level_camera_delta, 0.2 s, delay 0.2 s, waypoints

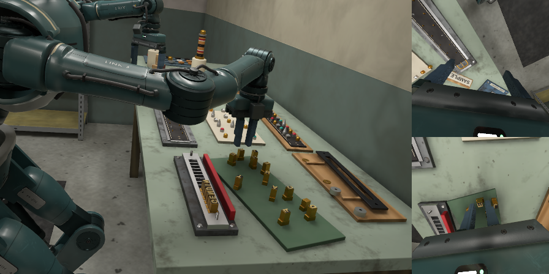R 146 340 871, 0 100 -1, 93 1 37, 22. L -173 267 1277, -1 100 0, -83 0 56, 110. Base. Camera 1201, 5 36 93, 99 -14 0

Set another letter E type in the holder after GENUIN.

R498512499500501500500 L500500500499499499500 B499500500
